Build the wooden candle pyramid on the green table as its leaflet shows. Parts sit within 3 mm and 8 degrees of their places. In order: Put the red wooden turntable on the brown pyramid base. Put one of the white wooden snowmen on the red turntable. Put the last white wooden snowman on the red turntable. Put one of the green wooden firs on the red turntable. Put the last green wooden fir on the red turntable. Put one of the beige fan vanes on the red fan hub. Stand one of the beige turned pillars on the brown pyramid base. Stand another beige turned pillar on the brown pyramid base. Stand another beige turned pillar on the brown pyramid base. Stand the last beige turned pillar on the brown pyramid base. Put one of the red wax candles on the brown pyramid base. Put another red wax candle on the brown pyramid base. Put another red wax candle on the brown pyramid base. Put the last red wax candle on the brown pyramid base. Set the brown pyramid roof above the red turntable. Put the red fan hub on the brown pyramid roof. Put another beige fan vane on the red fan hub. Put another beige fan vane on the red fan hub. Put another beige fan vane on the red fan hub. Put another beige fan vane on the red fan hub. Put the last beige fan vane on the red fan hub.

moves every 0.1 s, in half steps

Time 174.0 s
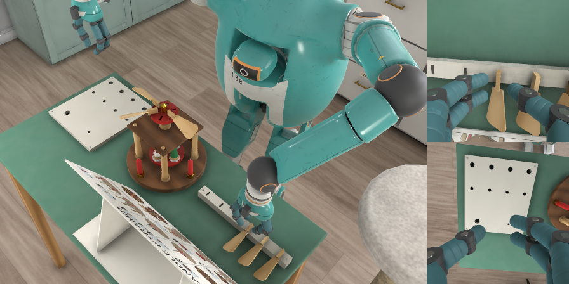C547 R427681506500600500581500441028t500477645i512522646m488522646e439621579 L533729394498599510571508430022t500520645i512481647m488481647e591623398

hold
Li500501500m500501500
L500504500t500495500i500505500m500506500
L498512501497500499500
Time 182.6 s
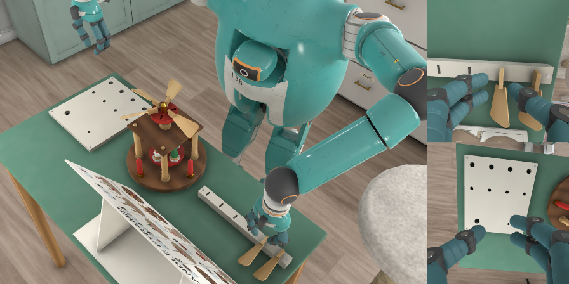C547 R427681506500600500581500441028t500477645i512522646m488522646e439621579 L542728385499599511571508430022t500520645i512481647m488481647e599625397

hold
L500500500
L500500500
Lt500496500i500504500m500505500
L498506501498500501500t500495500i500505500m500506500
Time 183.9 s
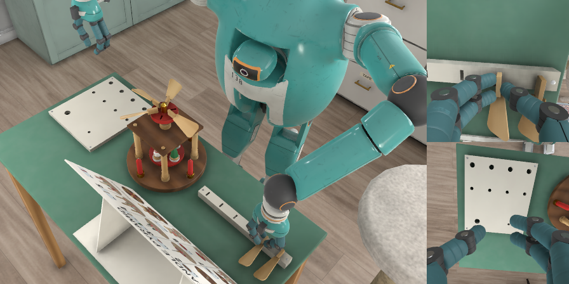C547 R427681506500600500581500441028t500477645i512522646m488522647e439621579 L542733385498600509571508430003t500511646i512491648m488491647e598628396

Lt500493496i500505497m500507497
Lt500488495i500506496m500509496
L500498500t500488495i500507496m500509496
L500480500
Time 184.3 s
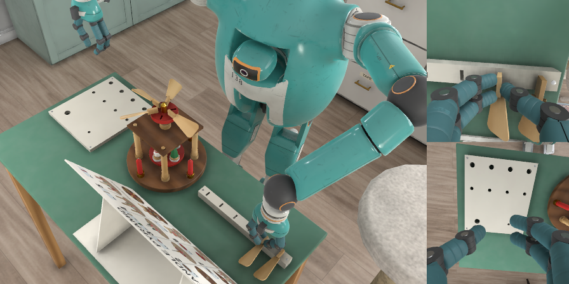C547 R427681506500600500581500441028t500477645i512522646m488522646e439621579 L542733385499600510571508430001t500510645i512492647m488492647e598628396

L499460503500504500500
L495442516498520501500
L491432535498538501500
L484424554500558500500e504452518
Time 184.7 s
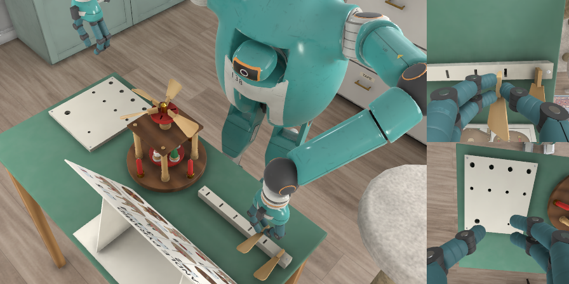C547 R427681506500600500581500441028t500477645i512522646m488522647e439621579 L541724387499600509563507423001t500510645i512492646m488492647e601621398

L480422566500574500500
L475424576498586501500
L474432580500592500500
L469436582500596500500
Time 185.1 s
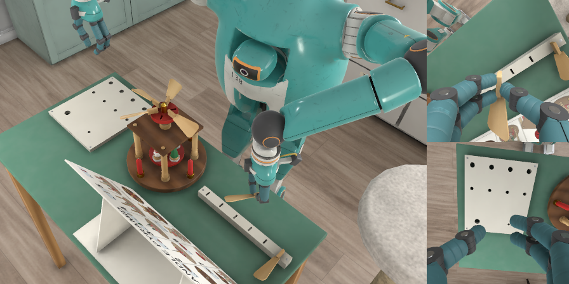C547 R427681506500600500581500441028t500477645i512522646m488522647e439621579 L536706404504600506502506400001t500510645i512492646m488492647e600612402

L465440584501600502500
L460446581503602501500e461476515
L457450578503604501500e453480516
L452454575503604501500e446486516
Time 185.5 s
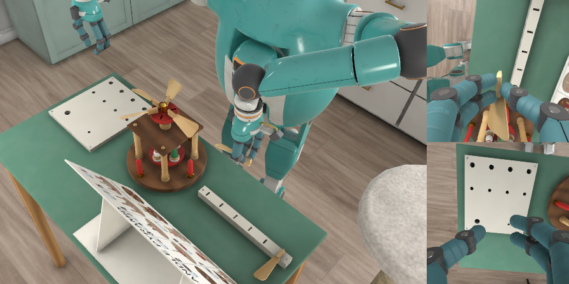C547 R427681506500600500581500441028t500477645i512522646m488522647e439621579 L528694422506600503432506427001t500510645i512491646m488492647e592607406

L448458572502602499500e442492515
L443460568502602499500e434496518
L437466563504604499500e430502519
L431470559504604499500e427510520
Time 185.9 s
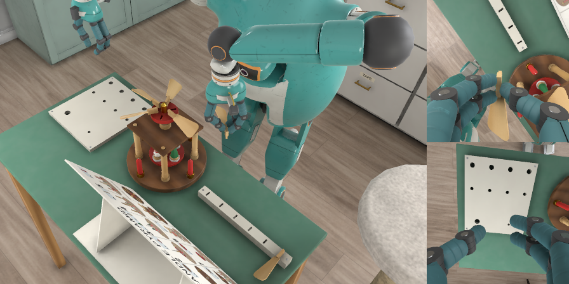C547 R427681506500600500581500441028t500477645i512522646m488522646e439621579 L516685437508600499400508495001t500510645i512491646m488492647e578606410

L428472556504604499500e426512525
L426480555504604499500e424516530
L422486551502604499500
L419494548502602499500
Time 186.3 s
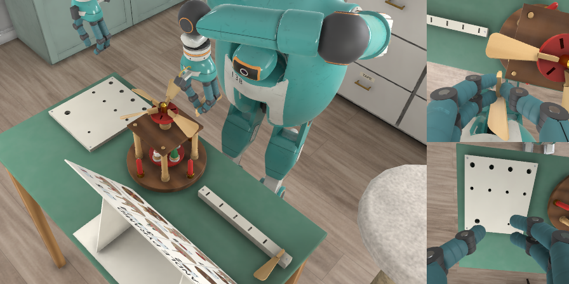C547 R427681506500600500581500441028t500477645i512522646m488522647e439621579 L500680449506600495426508566001t500510645i512491646m488492647e561609416

L424504545501596497500
L441516532501574497500
L465524520500548500500
L484518510501522502500
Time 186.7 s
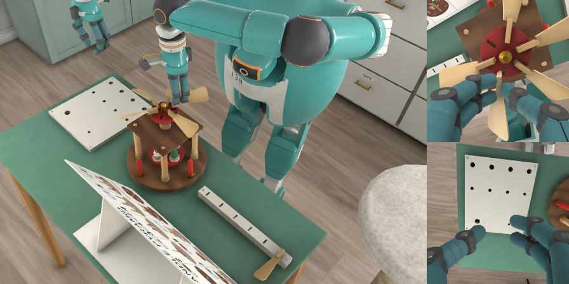C547 R427681506500600500581500441028t500477645i512522646m488522646e439621579 L487683456505600493472508596001t500510645i512491646m488492647e548616423

L494506502501506502500
hold
hold
L502504499500500500500
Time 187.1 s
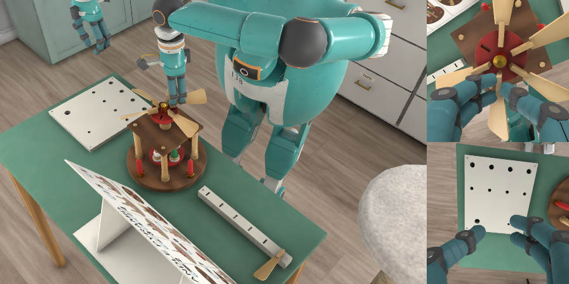C547 R427681506500600500581500441028t500477645i512522646m488522646e439621579 L486684457504600493475508596001t500510645i512491646m488492647e548617423

L502508499499502498500
L502514499
L500516500
L500510500
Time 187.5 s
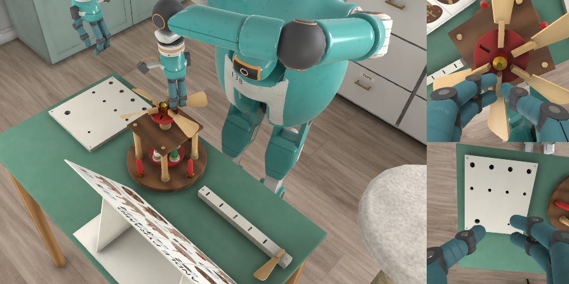C547 R427681506500600500581500441028t500477645i512522646m488522646e439621579 L487687456505600493476508597001t500510645i512492646m488492647e547618422

hold
L500500500
hold
hold
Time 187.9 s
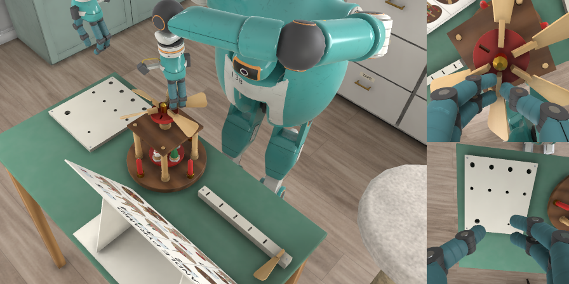C547 R427681506500600500581500441028t500477645i512522646m488522646e439621579 L487687456505600493476508597001t500510645i512492646m488492647e547618422

hold
L500506500497502497500t500492497i500506498m500507498
L498510501496502493500t500497499i500502499m500502499
Lt500501500i500499500m500499500
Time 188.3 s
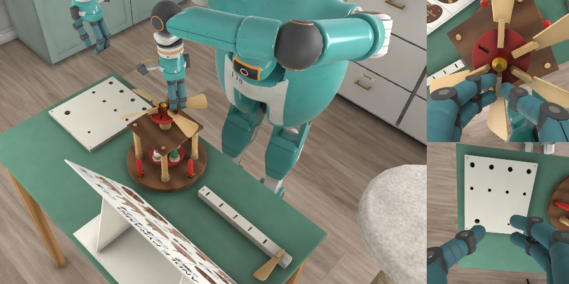C547 R427681506500600500581500441028t500477645i512522646m488522647e439621579 L487688456507599491477511597002t500511645i512491647m488492647e546619424

Lt500502500i500498500m500498500
Lt500503500i500497500m500497500
Lt500504500i500496500m500496500
hold
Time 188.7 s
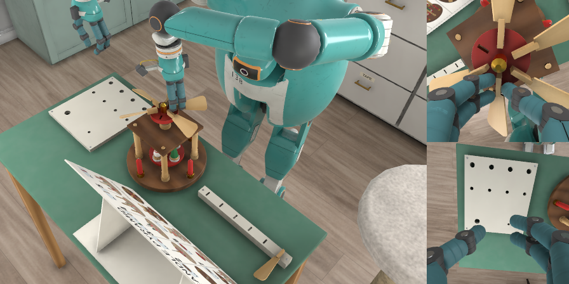C547 R427681506500600500581500441028t500477645i512522646m488522646e439621579 L486688456508599491477511597008t500514646i512489647m488489647e546619424

Lt500501500
hold
hold
L500498500
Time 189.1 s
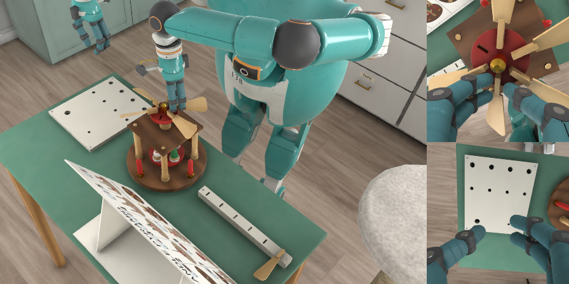C547 R427681506500600500581500441028t500477645i512522646m488522646e439621579 L486688456508599491477511597011t500515646i512486647m488487647e546619424

L499482503t500505500i500495500m500494500
L499464498500494500500m500494499
L514464472498466501500i500495500e525472492
L530474444499436503500e544472473
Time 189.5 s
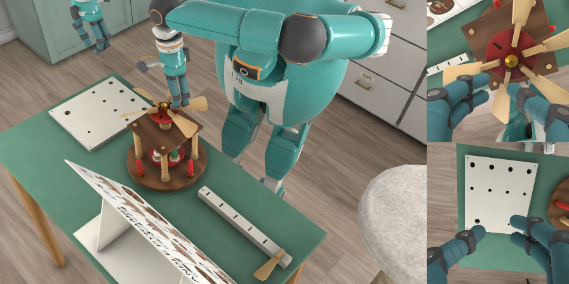C547 R427681506500600499581500441028t500477645i512522646m488522647e439621579 L488682453509599491461512591021t500519646i512482647m488482646e548615424

L543488422499412504500m500499500e558478459
L548502412499400503500
L552510409497396503500
L554520410497394503500
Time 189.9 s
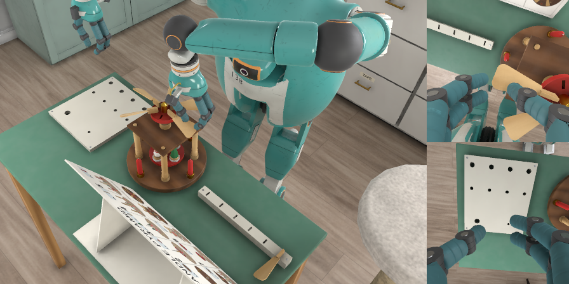C547 R427681506500600499581500441028t500477645i512522646m488522646e439621579 L499683434510599497409510540022t500520646i512481647m488481646e561612414

L557524411496394501500
L558528415496396501500e566496469
L559534417496394501500e565496474
L561536418496394501500e566502476
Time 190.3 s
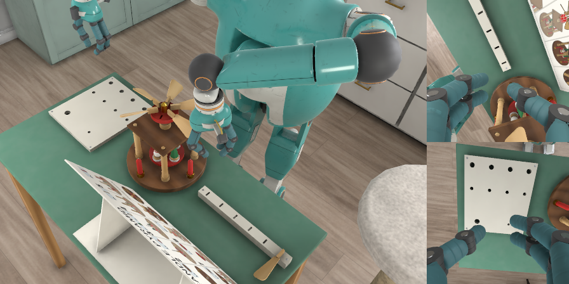C547 R427681506500600500581500441028t500477645i512522646m488522646e439621579 L511689416509600503408509463022t500520646i512481647m488481646e576612407

L564540419496396499500e564506478
L567544423497396499500e561506481
L568548426497398499500
L569548428497400499500
